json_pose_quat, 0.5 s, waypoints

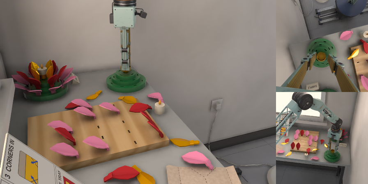R 862 -129 108, 0 0 -100, -29 96 0, 55. Base. Camera 465 843 506, 29 -84 -46, -94 -33 0
{"arm": {"position": [0.862, -0.129, 0.108], "rotation": [0.001, -0.145, 0.989, 0.000], "gripper": 0.055}, "base": [0.000, 0.000, 0.000]}

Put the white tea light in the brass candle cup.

{"arm": {"position": [0.724, -0.004, 0.123], "rotation": [0.000, -0.216, 0.976, 0.001]}}
